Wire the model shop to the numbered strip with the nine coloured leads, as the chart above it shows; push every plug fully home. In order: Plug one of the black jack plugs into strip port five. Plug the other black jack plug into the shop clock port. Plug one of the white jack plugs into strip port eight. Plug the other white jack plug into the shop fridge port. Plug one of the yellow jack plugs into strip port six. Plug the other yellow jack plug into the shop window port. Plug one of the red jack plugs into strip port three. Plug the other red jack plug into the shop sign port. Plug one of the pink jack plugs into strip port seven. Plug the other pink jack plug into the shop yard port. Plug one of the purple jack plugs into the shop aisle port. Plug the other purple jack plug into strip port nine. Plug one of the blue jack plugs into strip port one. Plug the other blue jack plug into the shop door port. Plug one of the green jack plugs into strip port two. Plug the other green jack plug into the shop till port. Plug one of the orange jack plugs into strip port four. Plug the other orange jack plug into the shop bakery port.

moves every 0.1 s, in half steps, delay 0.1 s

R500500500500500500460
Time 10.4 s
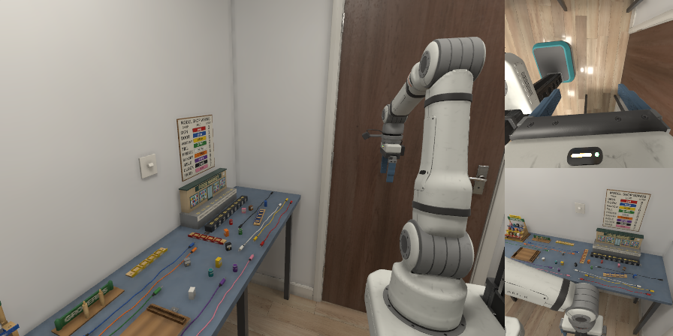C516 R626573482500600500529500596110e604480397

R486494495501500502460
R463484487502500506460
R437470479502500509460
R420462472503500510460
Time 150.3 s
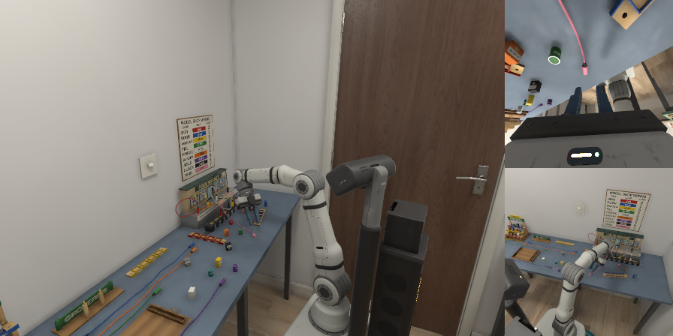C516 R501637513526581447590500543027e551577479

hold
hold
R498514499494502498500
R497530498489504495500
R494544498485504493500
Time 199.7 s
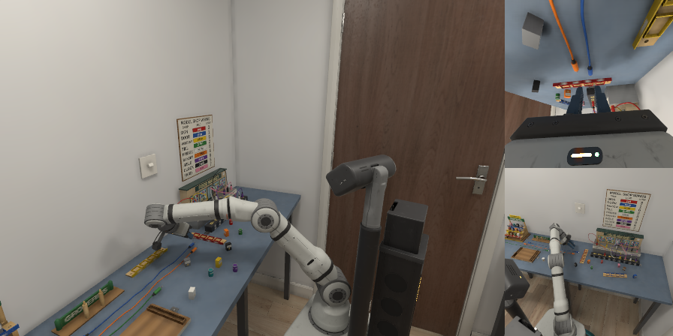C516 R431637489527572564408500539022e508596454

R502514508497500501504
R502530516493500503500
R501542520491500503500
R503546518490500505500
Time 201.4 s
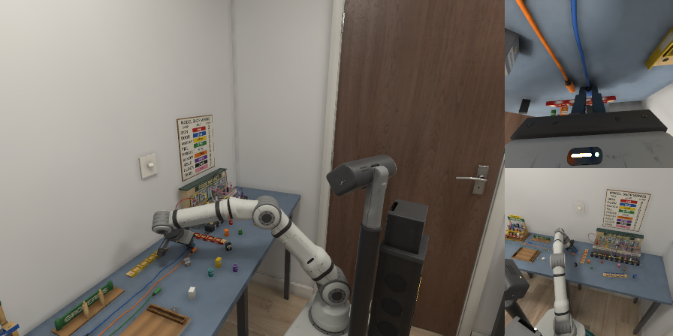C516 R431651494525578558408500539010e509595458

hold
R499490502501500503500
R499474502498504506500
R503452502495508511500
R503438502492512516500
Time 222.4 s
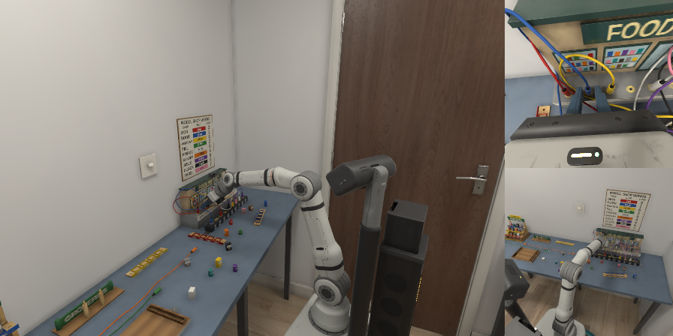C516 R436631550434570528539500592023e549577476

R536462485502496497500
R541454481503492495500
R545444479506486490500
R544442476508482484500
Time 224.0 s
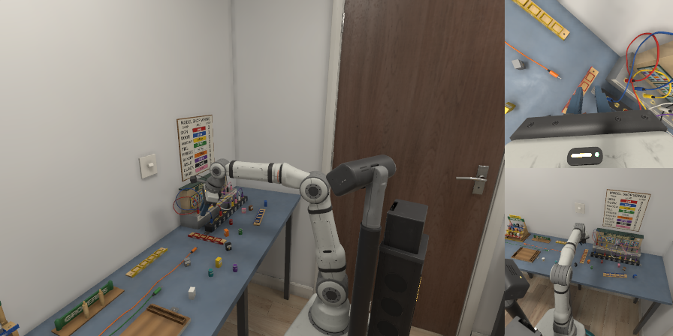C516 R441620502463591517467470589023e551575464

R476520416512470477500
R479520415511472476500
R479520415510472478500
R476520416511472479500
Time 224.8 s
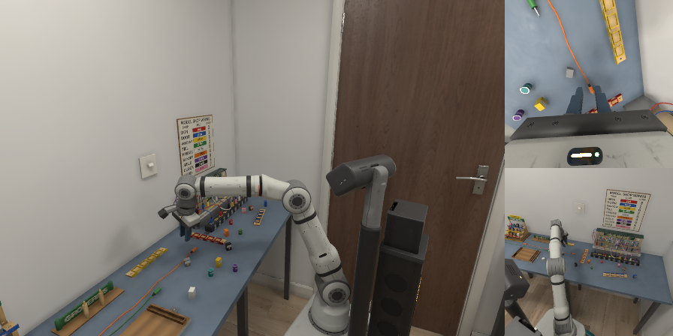C516 R431629465487596524424475560023e530582454

R478520417512472477500
R478520417511472479500
R478518417511472479500
R476518418512472477500
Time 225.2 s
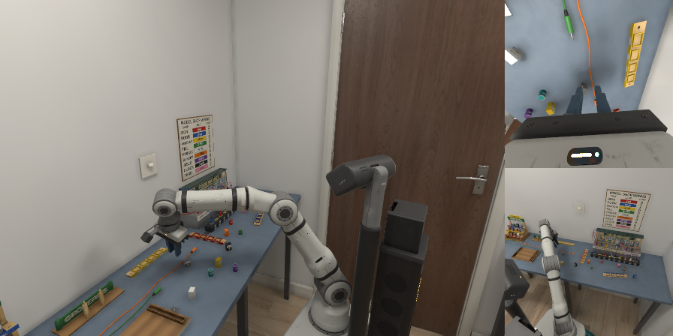C516 R426633447497595531410484540023e517591445

R477520421511472479500
R481518426510474480500
R484514440510480485500
R487512454508484488500
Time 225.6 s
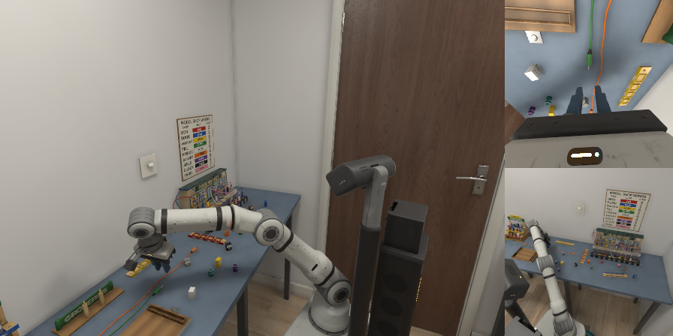C516 R421637431505592539402496520023e504604434

R492506476504490493500
hold
hold
hold
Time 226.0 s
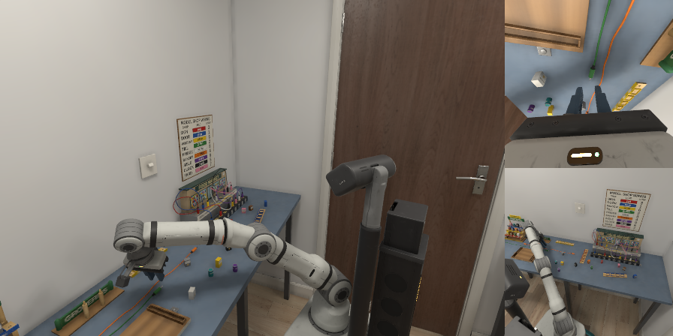C516 R420638426506590542401500514023e501608431

hold
R497510501510498499510
R494522501521496497500
R491534499529494495500
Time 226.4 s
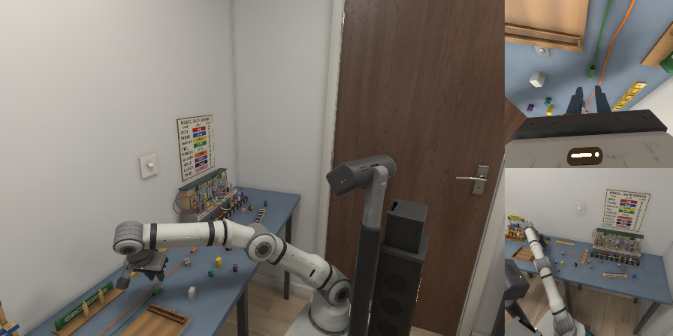C516 R419639426506588547401500513023e501608431

R490538501534494496500
R491540499528494497500
R494540501520496499500
R499532502
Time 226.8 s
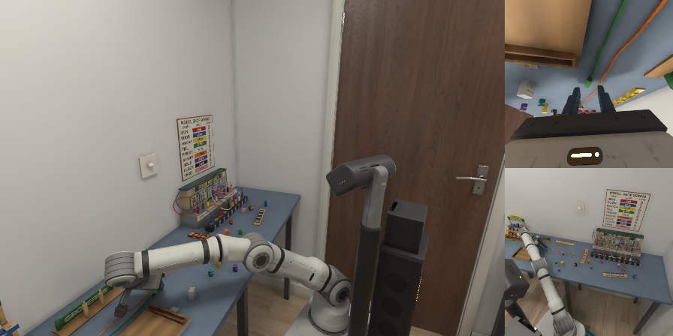C516 R417649427506575565400500509033e499614424

R500524500
R500512500500500500500
hold
hold
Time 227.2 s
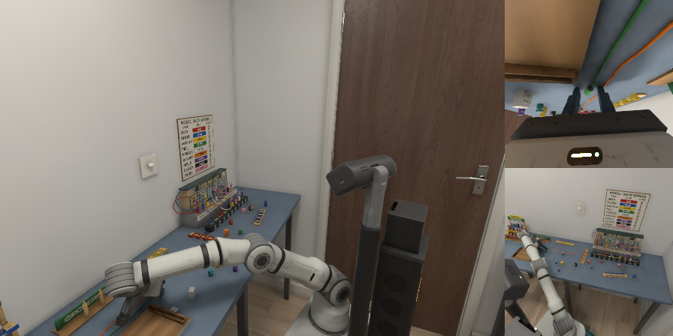C516 R417651427506574567400500509032e499614424

R500504500500500500468
hold
hold
hold
hold
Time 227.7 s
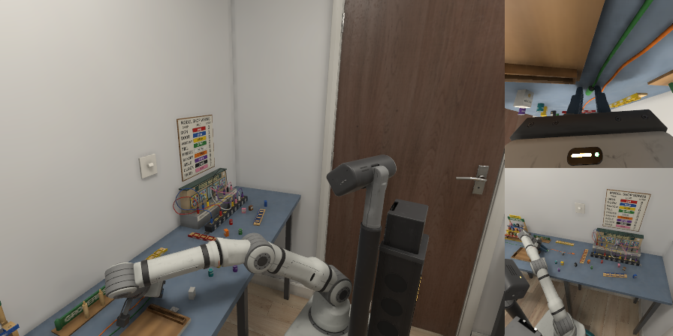C516 R418651426506574567400500509014e500614424

hold
hold
hold
R497492505498502503500
R497478512497504505500
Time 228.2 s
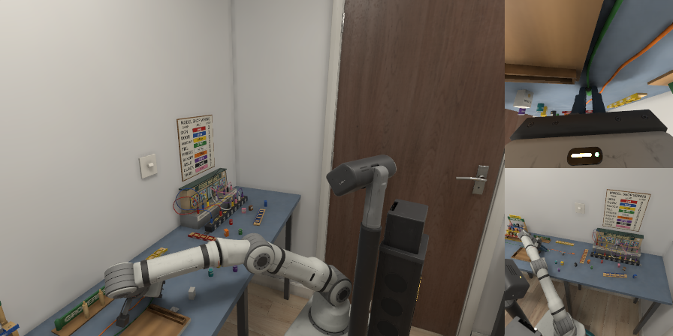C516 R417651427506574567400500509010e499614424

R498460525494508510500
R498452537491512513500
R497448553488518519500
R497446564486522522500
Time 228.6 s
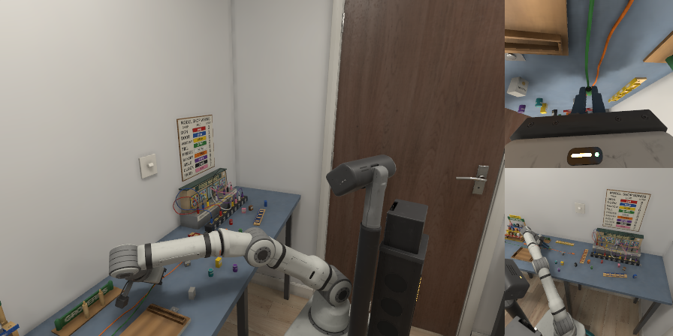C516 R417642434504579561402491519010e501609430

R498444570485522524500
R494444572487522525500
R496444573487524525500
R496444573484524525500
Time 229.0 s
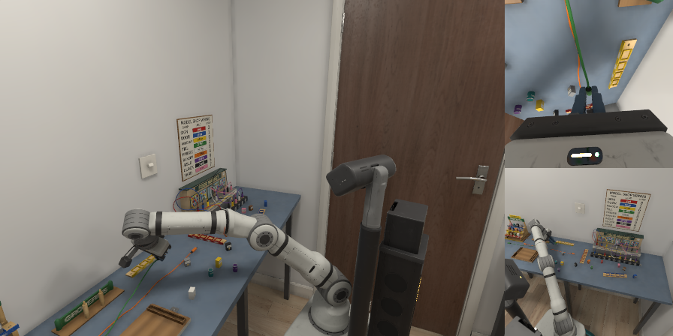C516 R416630450499585552410477537010e504602440

R496444573485524526500
R496444573487522525500
R500448574487522525500
R506450575485524526500
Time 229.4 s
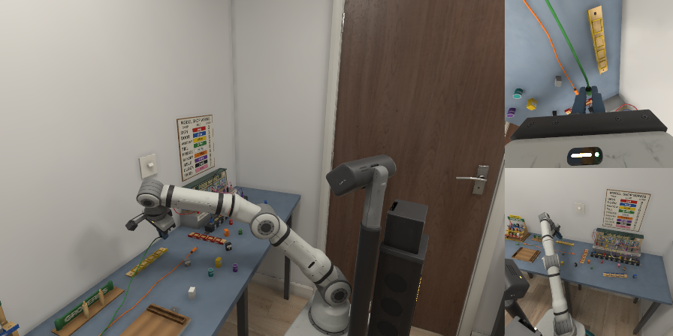C516 R415618466491590543423466555010e508597450

R513452575484524525500
R521454575485522524500
R528456575487524525500
R531456574485524526500
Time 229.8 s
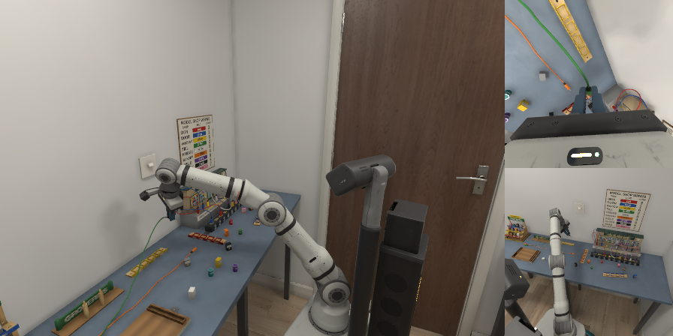C516 R419608482481592535442460571010e517590459

R532460575484524525500
R537466576485522524500
R543474573487522525500
R549480572487524525500
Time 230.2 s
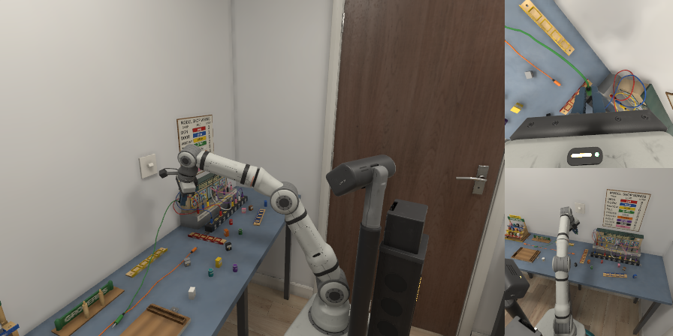C516 R427601499469591529463460584010e531582465

R554488571485524526500
R557496570484524525500
R560498569485524524500
R557502570485524524500
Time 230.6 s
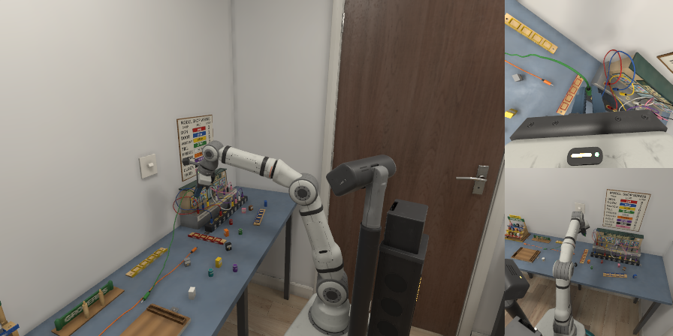C516 R439600514457587526486466593010e548576467

R554508568487524525500
R549516567487524525500
R542528568485522524500
R538540567485522524500
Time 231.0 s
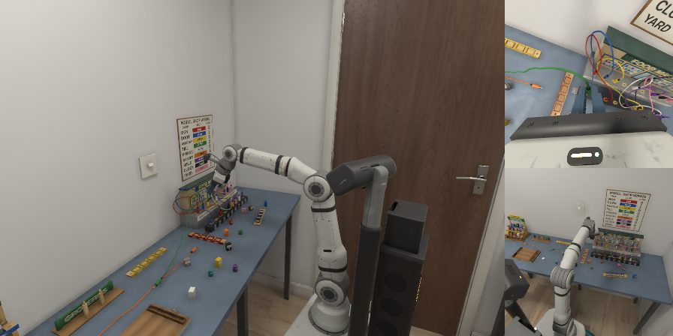C516 R450603529446581524508476597010e560573466

R529550559487524525500
R520556551488524523500
R510562540487520520500
R502564527487518520500
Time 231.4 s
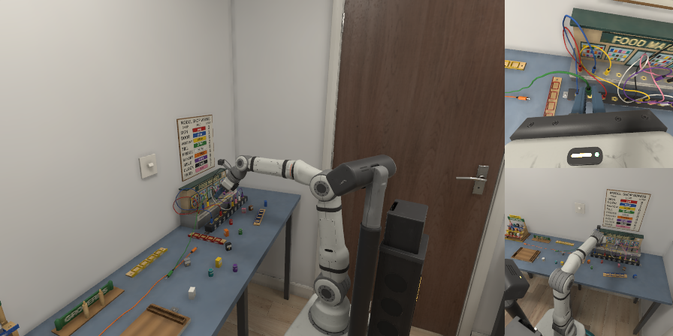C516 R455615540437573526527489596010e564573465

R496564514491518518500
R493562507493514515500
R493558503494510510500
R496550502496506507500
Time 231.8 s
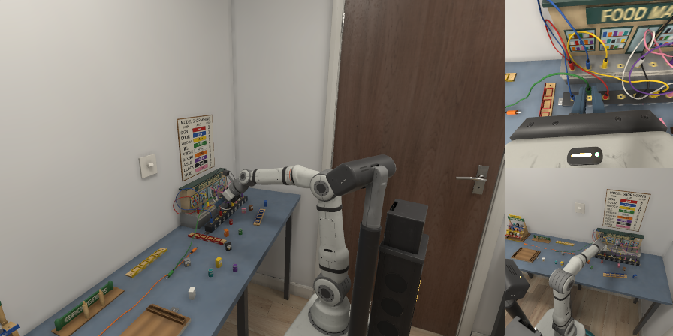C516 R454629542432568529538498592010e564573466

R497538501
R497526501
R498514499
R501506498498500499500
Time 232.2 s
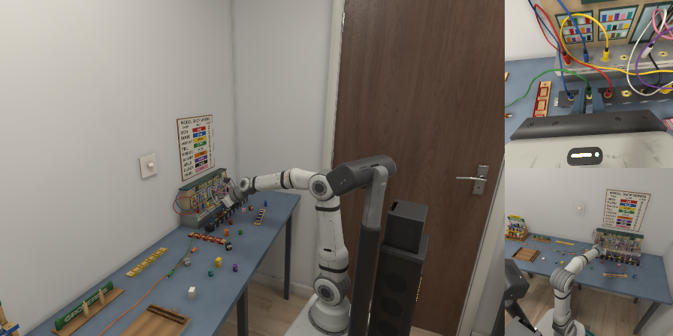C516 R453635542432567529539500592010e563573466

hold
hold
hold
hold
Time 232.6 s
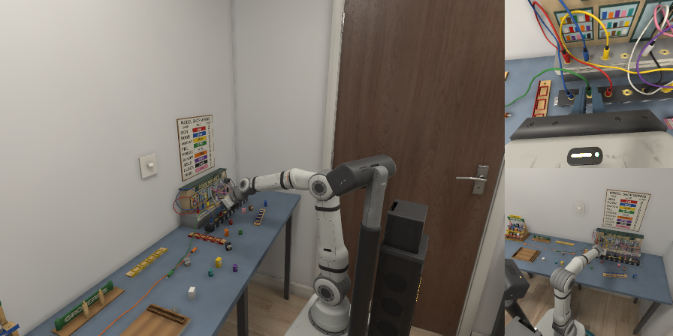C516 R454635542432567529539500592010e563573466

R498506499
R498514499
R500518500
R499518502
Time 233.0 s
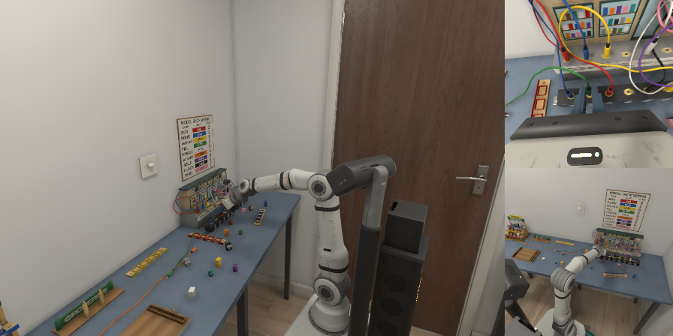C516 R453638542432567529539500592010e562573467

R499522502
R499530502498500496500
R499532502497500493500
R499532502
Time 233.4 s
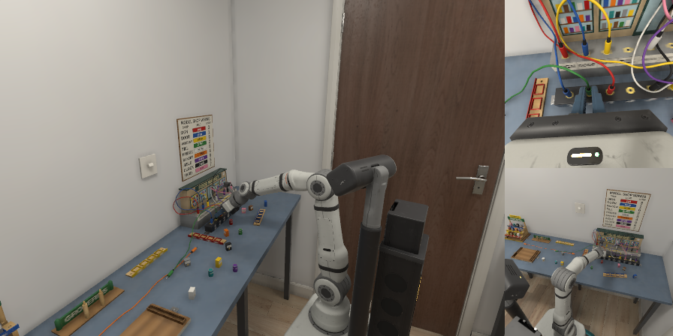C516 R453640542432567529539500592010e561573468

hold
hold
R500512500498500496500
R502502501498500499500
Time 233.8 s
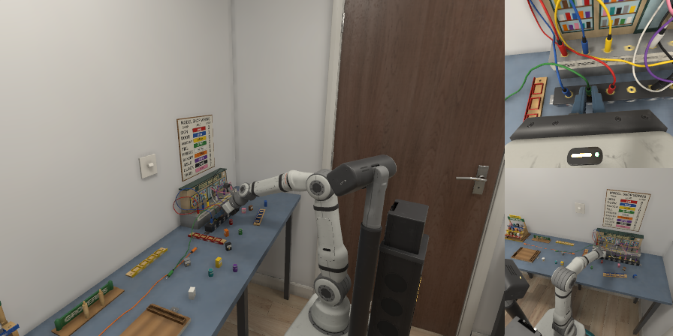C516 R453641542432567529539500592010e561573468

R503500499
hold
hold
R503500499500500500512
hold
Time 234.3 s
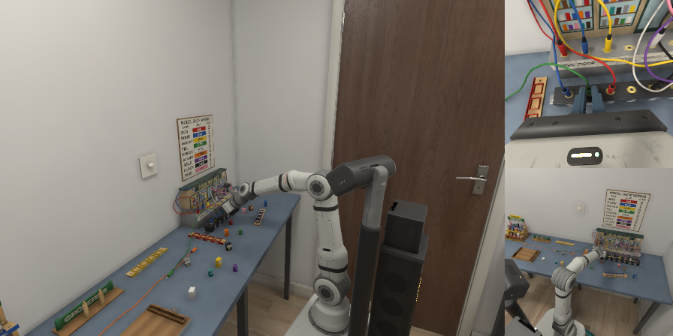C516 R453641542432567529539500592010e561573468

hold
hold
hold
hold
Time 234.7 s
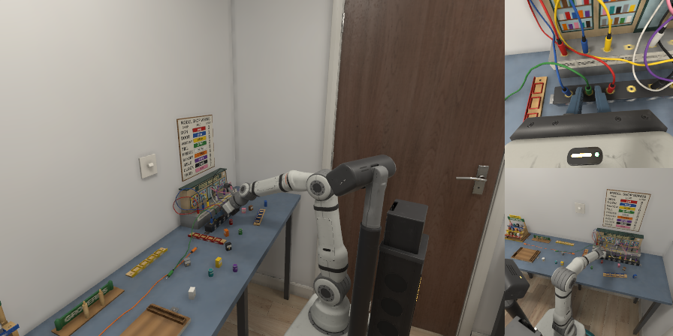C516 R453641542432567529539500592022e561573468

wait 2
R509490497
R523478491
R533464486497502498500
R540460483493506496504
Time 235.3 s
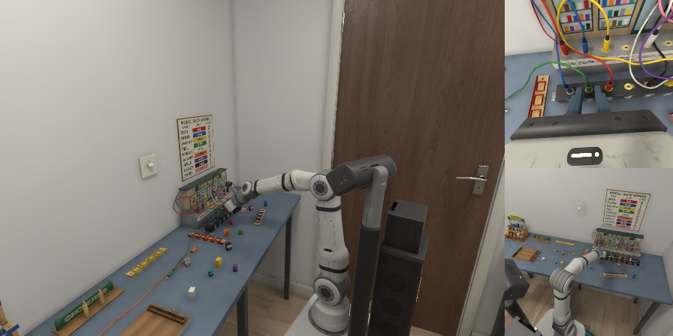C516 R457637540432568528539501592022e565573464

R544454483487510494500
R542450482482514491500
R535452479474518488500
R526460474471520486500
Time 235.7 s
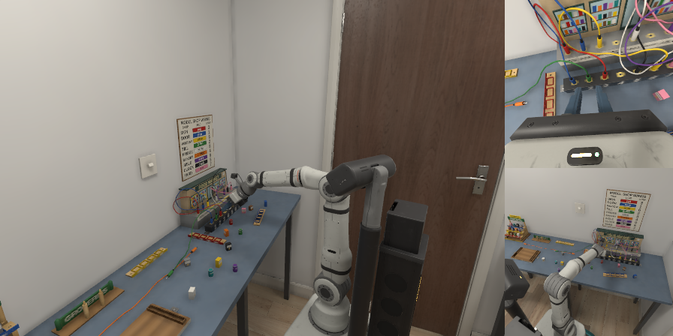C516 R466627536439575526549510587026e571572459

R510474466471520486500
R495486456471520486500
R481498448471522486500
R473508442471522486500
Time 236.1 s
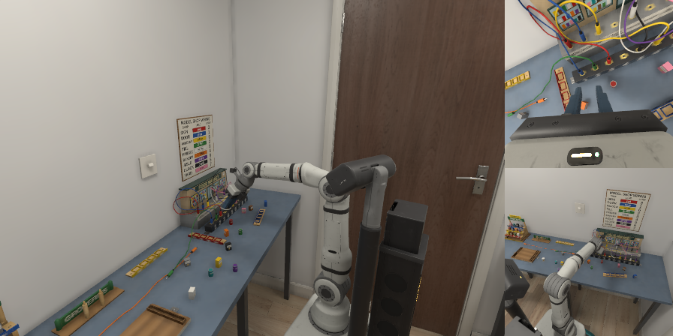C516 R466623529449584518561521576026e571572460

R468514439470520488500
R468512439470520488500
R468512439470520488500
R466512438468520487500
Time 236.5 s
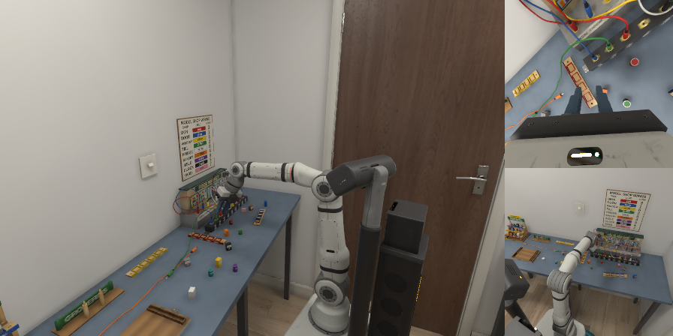C516 R459626514460592505576530557026e563573464

R466512438468520487500
R468512439471522486500
R468512439471522486500
R466512438470520488500
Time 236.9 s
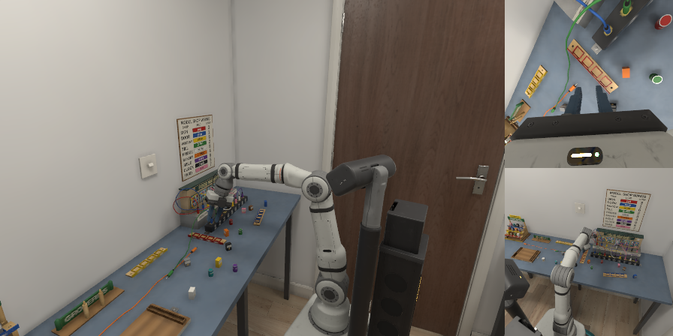C516 R452629501470595490587532537026e554574467

R466512438470520488500
R468512439470520488500
R468512439470520488500
R468510439470520488500
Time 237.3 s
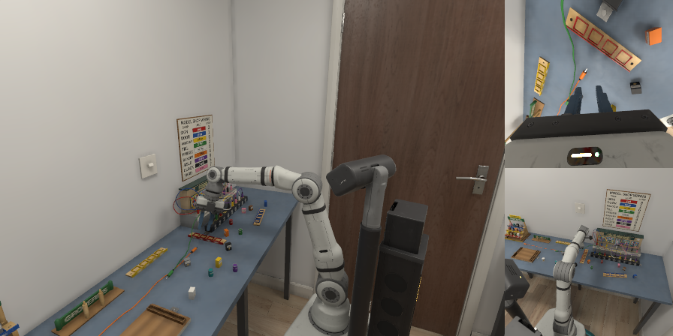C516 R444631487476593473594529516026e545577468

R467510436470520488500
R466510438470522488500
R468512439470522488500
R467512441470520488500
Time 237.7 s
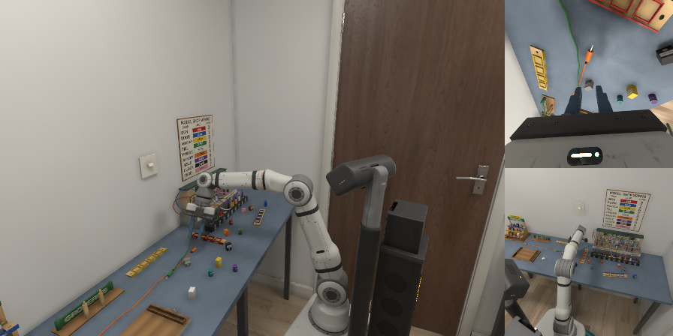C516 R437634474479588457598521494026e538579469

R466510438470520488500
R466510438471520486500
R470508443473520487500
R470510447473518490500
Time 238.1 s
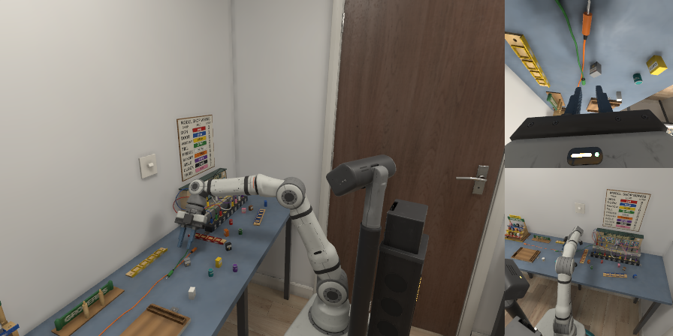C516 R430636461479579442597508477026e532582469

R476508456477516492500
R481506466483512494500
R491500480491506496500
hold
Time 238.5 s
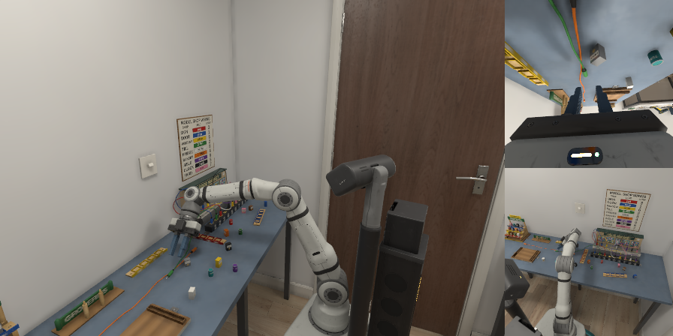C516 R426637453478572434595500467026e529583469

hold
hold
hold
R488510485
R476520470500498500500
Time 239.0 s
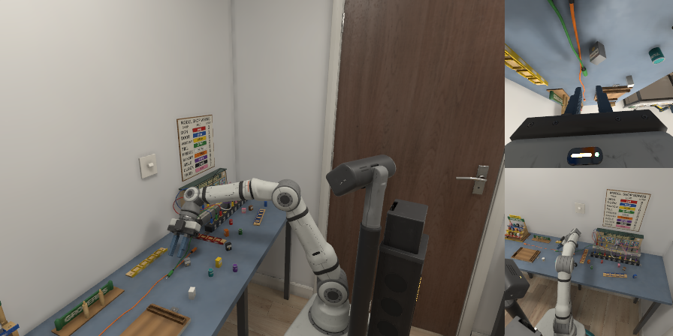C516 R425638452477572434595500467026e528584468

R466528457500496500500
R465528451500494500500
R465532451500494500500
R468532458500496500500
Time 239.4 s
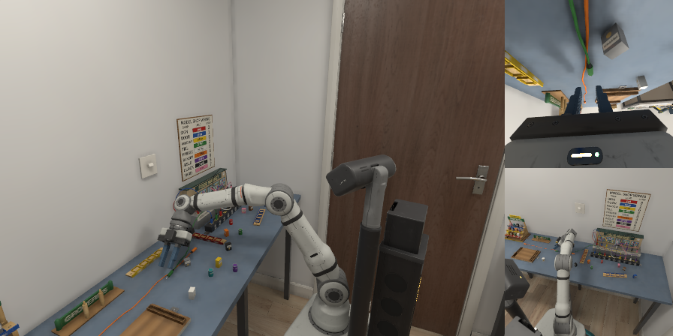C516 R418644443480572434596499471026e520588466

R476530470499496502500
R488530485
R489522498500498500500
R488514504
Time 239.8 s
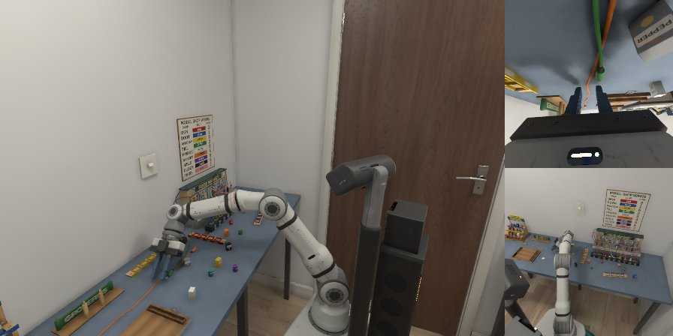C516 R414650439481572433596500473026e516590465

R479508510500498500500
R472500513
R465500513
R468498513
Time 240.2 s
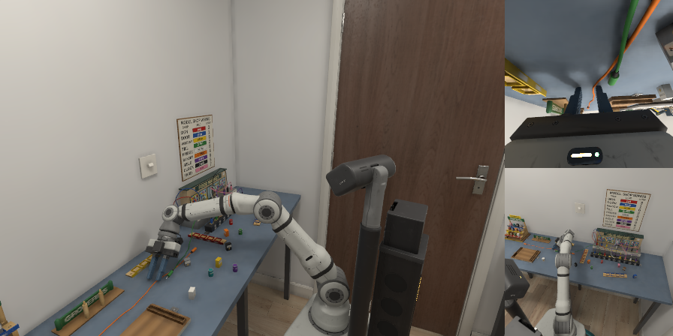C516 R408651441482572433597500474026e510596466

R479488510
R497478508
R522472510
R541472514
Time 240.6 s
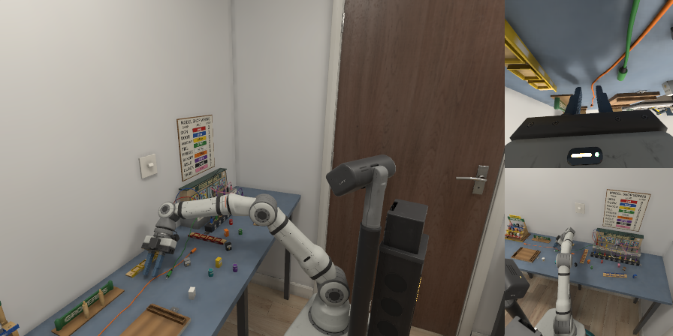C516 R407648443482572433597500474026e509596467

R556470520
R561474523
R557478522
R545484519
